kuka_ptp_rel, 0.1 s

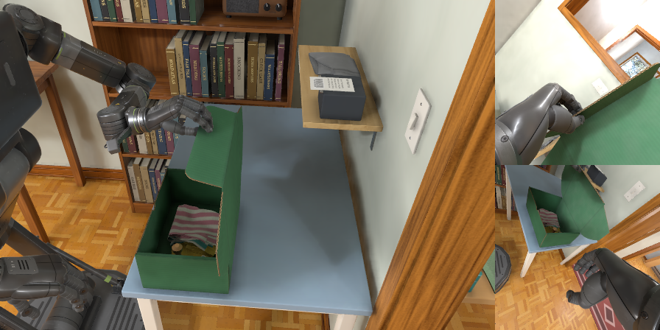R joints 43 106 -58 124 110 -38 -29, 314 -379 1035, 0 0 -100, 77 64 0, 44, tips 15 17 124, 21 76 125, 4 76 125, -13 77 121, -28 79 110. L joints 49 25 -76 118 -45 -82 80, 507 32 1118, 90 -1 -44, -44 0 -90, 0, tips 15 -39 124, 20 -53 125, 5 -53 125, -13 -52 121, -26 -54 109. Torso joints 380. Base. Camera 653 -725 1623, -5 78 -62, 100 8 1

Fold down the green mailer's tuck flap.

R: GRIP(43.7)
L: GRIP(0.2)
